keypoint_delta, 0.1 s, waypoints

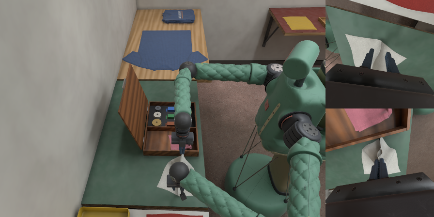R 70 1074 753, 0 99 -16, 100 0 -5, 2. L 45 1137 577, 1 99 15, -100 0 5, 34. Base. Camera 1189, -2 70 71, 100 3 0

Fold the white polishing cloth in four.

R499501500505500499496500499 L500520505500500499500500501 B500500500
